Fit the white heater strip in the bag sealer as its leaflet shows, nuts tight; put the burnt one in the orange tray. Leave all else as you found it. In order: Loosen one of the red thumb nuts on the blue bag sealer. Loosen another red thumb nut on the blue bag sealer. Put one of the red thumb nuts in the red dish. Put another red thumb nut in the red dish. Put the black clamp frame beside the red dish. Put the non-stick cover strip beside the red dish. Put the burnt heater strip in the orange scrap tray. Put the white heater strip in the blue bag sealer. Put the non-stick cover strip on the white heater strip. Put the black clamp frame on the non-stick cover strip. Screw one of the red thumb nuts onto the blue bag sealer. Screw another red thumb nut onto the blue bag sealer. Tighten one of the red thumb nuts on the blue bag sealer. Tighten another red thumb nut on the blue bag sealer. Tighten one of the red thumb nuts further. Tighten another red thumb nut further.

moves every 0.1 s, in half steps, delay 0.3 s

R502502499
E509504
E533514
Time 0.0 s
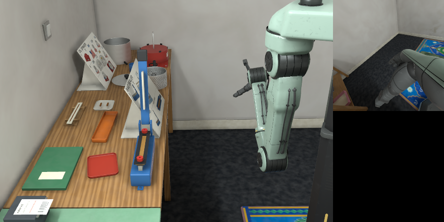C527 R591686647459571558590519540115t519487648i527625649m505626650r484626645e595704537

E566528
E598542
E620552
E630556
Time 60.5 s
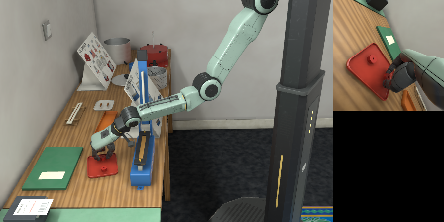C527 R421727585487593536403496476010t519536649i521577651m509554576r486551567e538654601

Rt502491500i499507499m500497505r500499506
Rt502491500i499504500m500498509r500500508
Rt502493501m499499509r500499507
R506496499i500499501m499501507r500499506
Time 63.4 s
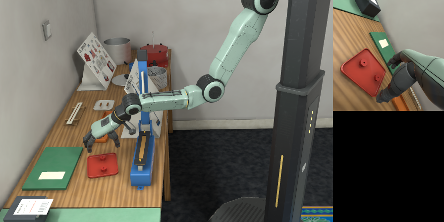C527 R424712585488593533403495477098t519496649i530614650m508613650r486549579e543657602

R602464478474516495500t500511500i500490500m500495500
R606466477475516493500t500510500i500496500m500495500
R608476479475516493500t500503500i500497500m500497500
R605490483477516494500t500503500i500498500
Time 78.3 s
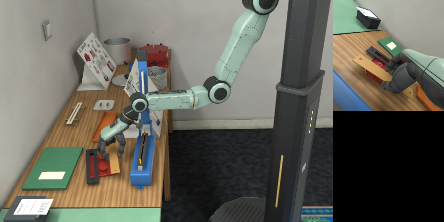C527 R434721578497600498402496480030t520531648i531580650m508580650r486551567e550662609

R502524498502502502500
R500528498
R502528498
R502518498
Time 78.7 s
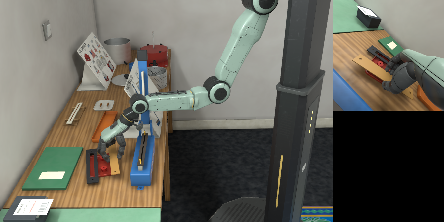C527 R434724578496600498402496480030t520531648i531580650m508580650r486551567e550662608

R502510498
hold
hold
Rt501515496i499492498m499493497
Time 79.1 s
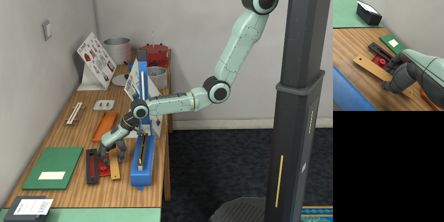C527 R433728578496600498402496480030t520531648i531580650m508580650r486551567e550662608

Rt500503500i500499500m500499500
Rt500499500i500501500m500501500
hold
Ri500501500m500501500
Rt500500499i500501500m500501500
Rt500497500i500505500m500505500
Rt500495500i500507500m500507500r500498505
Ri500508500m500507500r500497507
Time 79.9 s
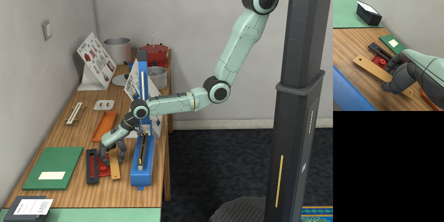C527 R433728578496600498402495480034t519528649i531582650m508582650r486551567e550662608

R502502498t500499500m500505500r500497508
R502498498m500503500r500499507
R502490498r500500505
R504470499i500499500m500499500r500500504
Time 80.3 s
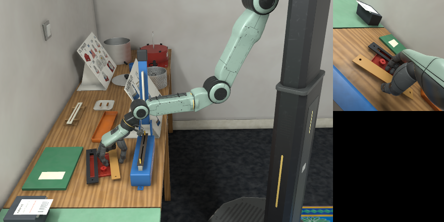C527 R433728578496600498402495480045t519524649i531588650m508588649r486549573e550662608

R508436500i500497500m500498500r500500502
R521412498500504500500m500497500
R542410496502510500500
R564420494502516500500
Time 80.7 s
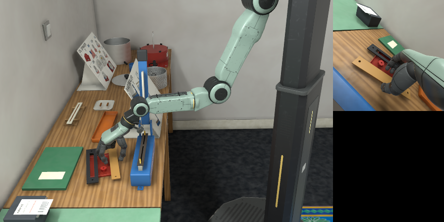C527 R434723578496600498402495480045t519525649i531589650m508590649r486548579e550662608

R581434489500518500500
R594448485500518500500
R603474491502518498500
R598498498502518498500
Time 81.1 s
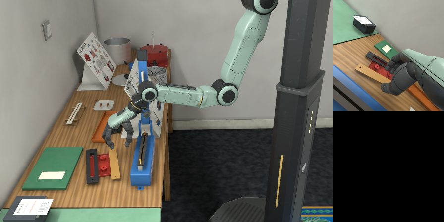C527 R444704577494600499401494489043t519525649i531587650m508587649r486548579e558665609

R565518500502512498500
R531528500500508498500
hold
R502508498
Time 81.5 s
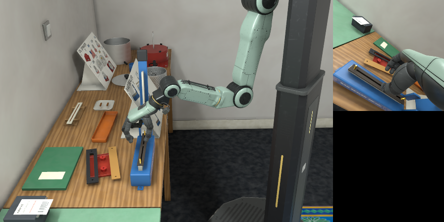C527 R465699576493600500400493503043t519525649i531587650m508587649r486548579e575670611

hold
R504502499
hold
hold
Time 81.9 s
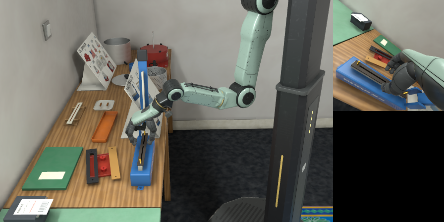C527 R466702576494600500400494505043t519525649i531587650m508587649r486548579e578670612

R502508498
R502518498t501506499i500497499m500497499r500500499
R504528499502498500500t500501500i500499500m500499500r500500501
R504532499t500503500i500498500m500499500r500501500
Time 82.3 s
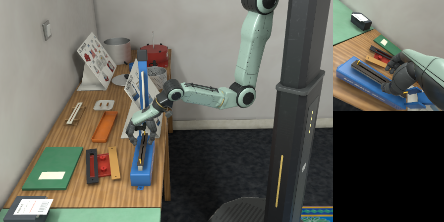C527 R467703576494600500400494505043t519525649i531587650m508587649r486548579e578670612

R502528498500500500500t501511498i499494499m500495499r500501498
R500520498t500499500i500501500m500501500r501500500
R500510498t500507499i500497500m500496500r500500499
R502504498t499494501i501503501m500502501r500499502
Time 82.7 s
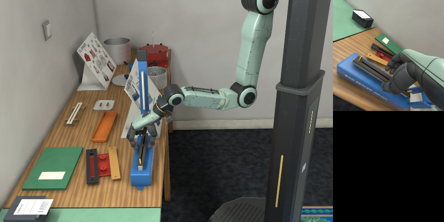C527 R467708576494600501400494504038t520528648i531585650m508586649r486549580e579671613

hold
Rr500500501
Rt500499500i499500500
Rt500504500i500496500m500496500
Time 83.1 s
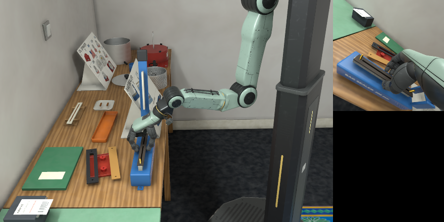C527 R467710576494600501400494504033t520532648i531583650m508583649r487548579e579671613

Rt500507500i500492500m500493500
Rt500510500i500490500m500490500
Rt500510500i500490500m500489500
Rt501504499i499498499m500498499r500500499
Rt502513496i499495498m499496497r500500497
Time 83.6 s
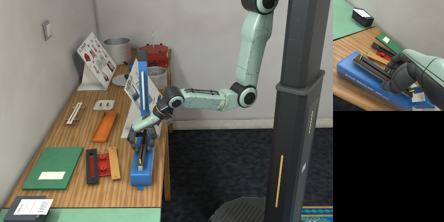C527 R467710576494600501400494504030t519532648i531581650m508581650r487549580e579671613

Rt503522492i498491496m499492495r500500496
Rt502522492i499490496
R502498498t502522493i498487496m500488496r500500497
R502494498r500500497
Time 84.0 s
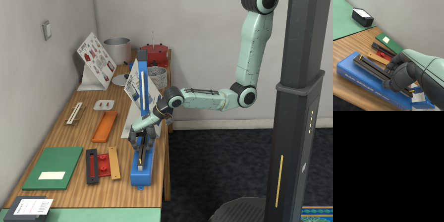C527 R467710576494600501400494504022t520536648i531577650m508577649r487549578e579671613

R502486498r500500497
R502480498r500500497
R502476498r500501497
R502476498
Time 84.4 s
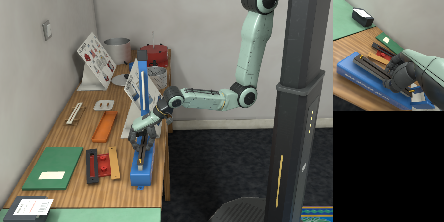C527 R467710576494600501400494504020t520537648i530576649m508577649r487549574e579671613

R502480498r500501497
R502486498
R502492498
Rr500501498
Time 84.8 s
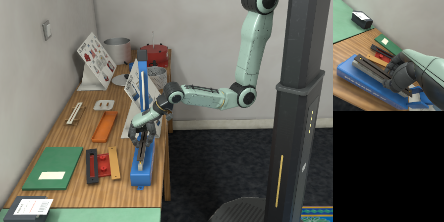C527 R467705576494600501400494504020t519537648i530576650m508576650r487549571e579670612

hold
hold
R509488498500500498500
R519472495501500494500
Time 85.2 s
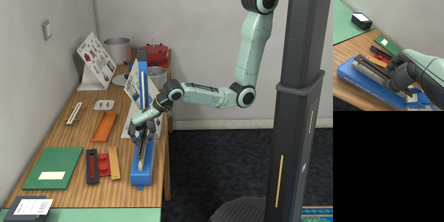C527 R467702576494600501400494504020t520537648i530576650m508576649r487550568e578670612

R545452496500500492500
R573440501500498488500
R587444524500498488500
R587454549500498490500
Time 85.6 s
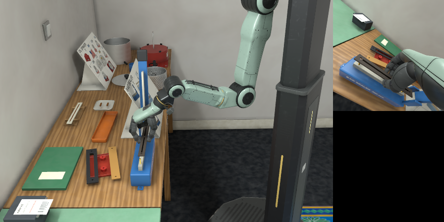C527 R470698576497600501400497504020t520537648i530576650m508576649r487551567e578670612

R576464573500498490500
R562470591501498492500
R549476599501498494500
R536480600501496494500
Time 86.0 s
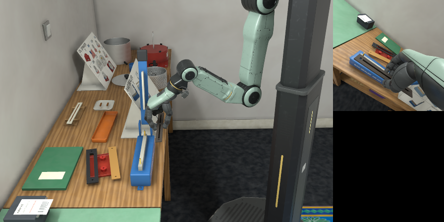C527 R488686583504600500400504503020t520537648i530576650m508576649r487551567e585671615

R526484600503496494500
R517488597
R511490596502498498500
R504490596
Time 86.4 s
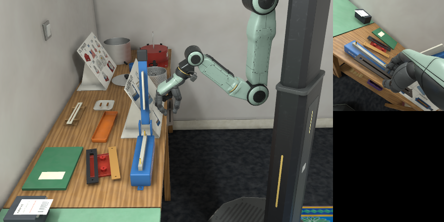C527 R497681605507600500400507500020t519537648i530576650m508576649r487551567e594672619

R498488597502498500500t501523493i499489497r500501500
R491482600504498503500
R487476603503498505500
R481470604502498509500
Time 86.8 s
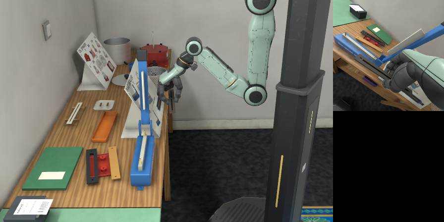C527 R499678626508600500400508498020t519537648i530576650m508576649r487551567e594672618

R474462605502500511500
R469454598502502511500
R461450590502502513500
R445450579502502511500
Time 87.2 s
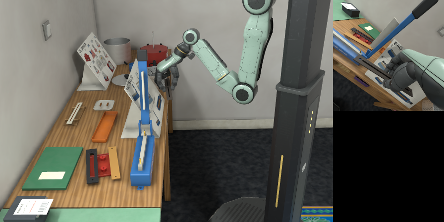C527 R495672649503600501400503496020t519537648i531576650m508576650r487552567e584671623

R429450566502504509500
R412454547501506504500
R399462528502506498500
R392470510503506494500
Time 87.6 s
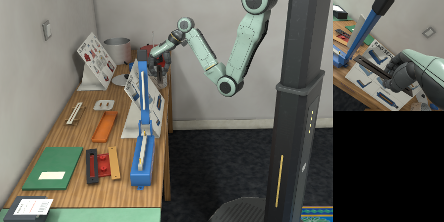C527 R481660670494600501400494498020t519537648i531576650m508576650r487552567e565666639

R395478497501504492500
R418486491501504494500
R449492490503504496500
R478498490
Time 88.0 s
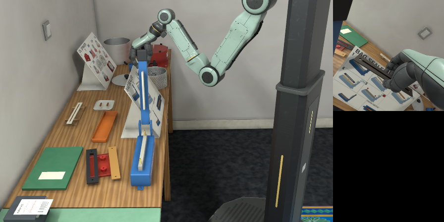C527 R461653675498600502400498502020t519537648i531576650m508576650r487552567e549658645

hold
hold
R502502498500500502500
hold
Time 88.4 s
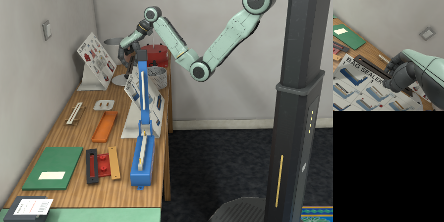C527 R451652673502600502400501503020t519537648i531576650m508576650r487552567e538652646

B501500500
B509500500
B522500500
B534500500
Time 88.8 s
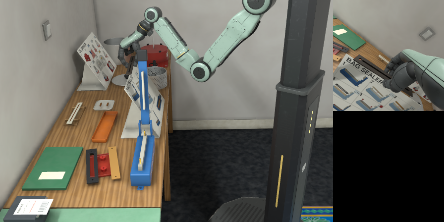C527 R451652673501600502400501504020t519537648i531576650m508576650r487552567e539652646

B539500500
B536500500
R505498497 B526500500
hold
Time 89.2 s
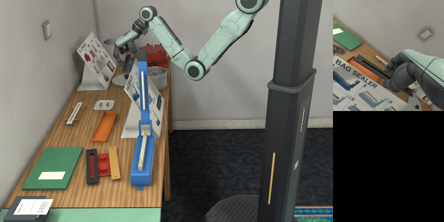C527 R440652681501600502400501504020t519537648i531576650m508576650r487552567e529652653

hold
Rt503523492m499488495
hold
hold
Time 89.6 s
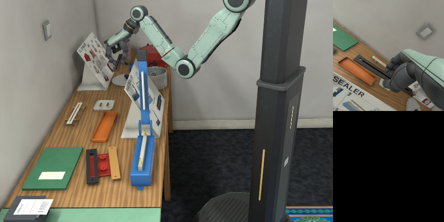C527 R434652685501600502400501503020t519537648i531576650m508576650r487552567e523652658

hold
hold
hold
hold
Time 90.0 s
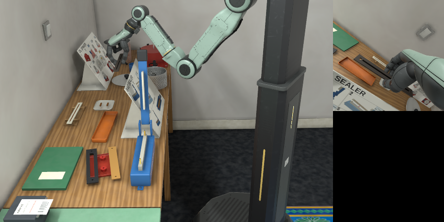C527 R435652685501600502400501504020t519537648i531576650m508576650r487552567e523652657

hold
R491516494
R480534486499500496500
R470562474496500489500
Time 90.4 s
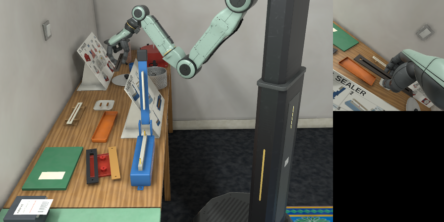C527 R435652685501600502400501504020t519537648i531576650m508576650r487552567e523652657

R462586464493500484500
R461602458492500480500
R465604459490500478500
R469600460492500478500
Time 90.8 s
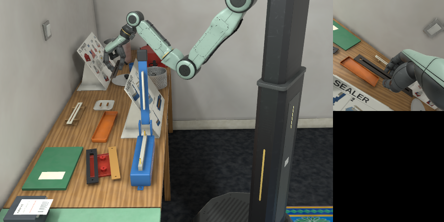C527 R430662681507600500400507503020t519537648i531576650m508576650r487552567e522652655

R469594460492500480500
R474586463493500482500
R478578467495502485500
R479572470494502487500
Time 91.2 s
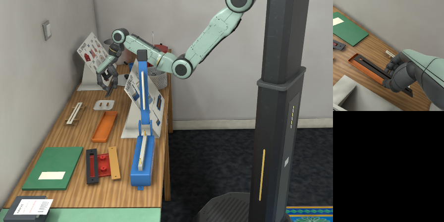C527 R422684672525597493403525502020t519537648i531576650m508576650r487552567e517650652

R484566475494500489500
R490560480495500493500
R491556484497500495500
R494550487499502496500
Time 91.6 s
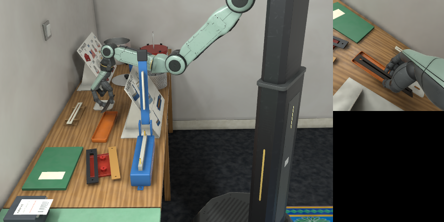C527 R417701665537592488407538501020t519537648i531576650m508576650r487552567e510644651

R500538492500504498500
R505524495500504500500
R507508497
hold
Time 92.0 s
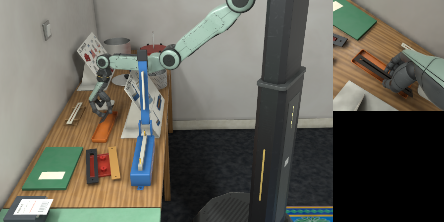C527 R415714662543589485410543501020t519537648i531576650m508576650r487552567e502637651

R504498499
hold
hold
hold
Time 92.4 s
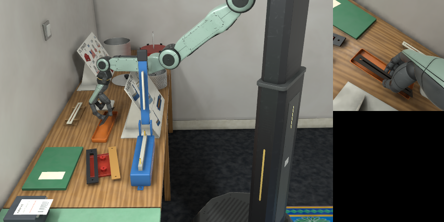C527 R415715662542589484410543501020t519537648i531576650m508576650r487552567e503637651

hold
R506498499
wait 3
R505506497
R507516497502502502500
R507522497
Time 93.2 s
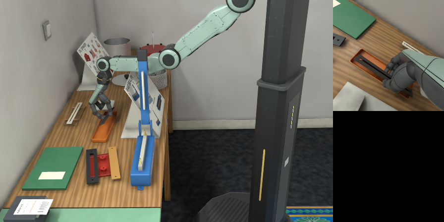C527 R415716662542589484410543501020t519537648i531576650m508576650r487552567e503637651

R507526497
R505520497
R507516497
R507510497
